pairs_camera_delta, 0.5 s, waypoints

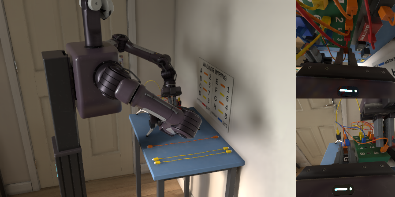R 44 81 1601, -23 -21 95, 97 -11 21, 12. L 146 56 1633, 14 98 -17, 97 -10 21, 12. Base. Camera 789, -2 -92 -38

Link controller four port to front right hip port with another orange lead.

R: position x=+0 y=+10 z=+5 rotation rx=-1.5 ry=+0.1 rz=-0.1 grip=-12 | L: position x=+1 y=+10 z=+4 rotation rx=+0.2 ry=+0.0 rz=+0.1 grip=-12 | base forward=+0 left=+0 turn_left=+0.0
